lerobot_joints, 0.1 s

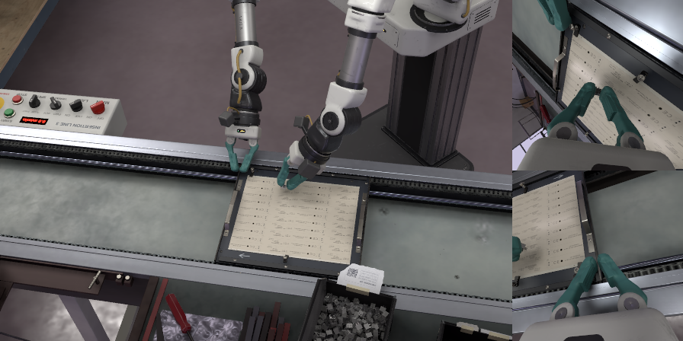R joints -1 80 46 71 -126 10 -107, 604 160 74, 54 54 -64, 71 -71 0, 2. L joints 13 47 -8 101 86 28 -40, 554 272 96, 53 -24 -82, -65 50 -57, 7. Torso joints 616. Camera 1048 1033 1191, -32 -57 -76, -83 55 -7
{"right_j1.pos": -0.7, "right_j2.pos": 79.7, "right_j3.pos": 45.7, "right_j4.pos": 70.6, "right_j5.pos": -126.4, "right_j6.pos": 10.4, "right_j7.pos": -106.8, "right_grip.pos": 3, "left_j1.pos": 12.9, "left_j2.pos": 47.5, "left_j3.pos": -7.8, "left_j4.pos": 101.5, "left_j5.pos": 85.8, "left_j6.pos": 28.1, "left_j7.pos": -39.7, "left_grip.pos": 10, "t1.pos": 615.6}

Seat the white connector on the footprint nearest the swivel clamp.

{"right_j1.pos": -0.9, "right_j2.pos": 79.8, "right_j3.pos": 45.4, "right_j4.pos": 70.5, "right_j5.pos": -126.1, "right_j6.pos": 10.3, "right_j7.pos": -106.8, "right_grip.pos": 0, "left_j1.pos": 8.8, "left_j2.pos": 48.1, "left_j3.pos": -10.7, "left_j4.pos": 98.4, "left_j5.pos": 73.0, "left_j6.pos": 29.2, "left_j7.pos": -44.8, "left_grip.pos": 7, "t1.pos": 615.4}
